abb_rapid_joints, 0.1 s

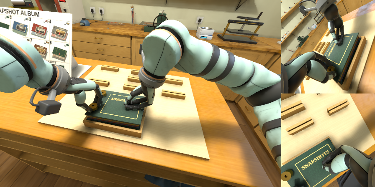R joints 103 55 -54 112 -114 112 -36, 492 -30 78, 12 78 -62, -9 -61 -78, 0, tips 14 34 104, 20 41 105, 5 37 103. L joints 116 72 -73 123 108 -72 62, 498 78 78, 0 0 -100, -75 67 0, 13, tips 18 -27 104, 22 -53 105, 5 -51 105. Torso joints 110. Base. Head -10 23. Camera 254 -15 335, 73 -16 -66, -17 -98 6
T_ROB_R: MoveAbsJ [103.4,55.4,-53.6,111.6,-113.8,111.7,-36.1], vmax, fine, tool0;
T_ROB_R: g_MoveTo 0.0;
T_ROB_R: Set_thumb [13.8,33.8,103.8];
T_ROB_R: Set_index [19.9,41.4,105.1];
T_ROB_R: Set_middle [4.6,37.1,103.3];
T_ROB_L: MoveAbsJ [116.2,72.2,-73.0,123.1,108.0,-72.4,61.7], vmax, fine, tool0;
T_ROB_L: g_MoveTo 13.1;
T_ROB_L: Set_thumb [17.6,-26.7,104.0];
T_ROB_L: Set_index [21.7,-53.3,104.9];
T_ROB_L: Set_middle [4.8,-51.4,104.7];
Set_torso [110.1];
Set_base [0.0,0.0,0.0];
Set_head [-10.1,23.1];

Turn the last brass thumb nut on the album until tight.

T_ROB_R: MoveAbsJ [102.9,55.5,-53.5,111.7,-113.9,111.2,-36.0], vmax, fine, tool0;
T_ROB_R: Set_thumb [12.8,37.8,102.8];
T_ROB_R: Set_index [19.1,39.3,104.3];
T_ROB_R: Set_middle [4.9,40.4,104.4];
T_ROB_L: MoveAbsJ [116.3,72.1,-72.9,123.0,108.4,-72.4,61.3], vmax, fine, tool0;
T_ROB_L: g_MoveTo 12.0;
T_ROB_L: Set_thumb [17.5,-26.6,104.0];
T_ROB_L: Set_index [21.8,-54.8,104.9];
T_ROB_L: Set_middle [4.5,-51.9,104.6];
Set_base [-0.1,0.0,0.0];
Set_head [-10.0,23.1];
